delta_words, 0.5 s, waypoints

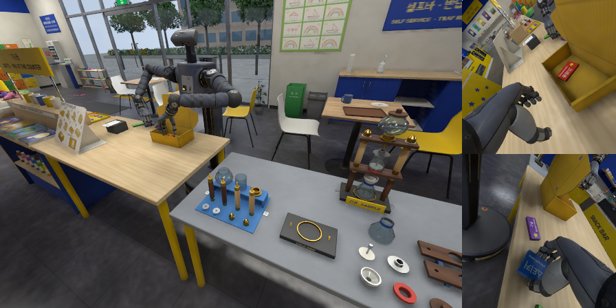R -725 592 1553, 0 100 0, 62 0 -78, 49, tips 16 15 124, 21 79 125, 4 79 125, -13 78 121, -27 76 109. L -390 460 1071, 0 100 0, 89 0 -46, 60, tips 15 -9 124, 21 -84 126, 4 -85 125, -13 -85 121, -28 -87 109. Base. Camera 1394, -2 51 86, 100 4 0

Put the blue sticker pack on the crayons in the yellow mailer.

R right 9 up 94 near 16 ccw 2 close 15t500526494i500487498m500492499r501497500l500500500 L right 0t500500500i500500500m500500501r500500500l500500500 B500500500
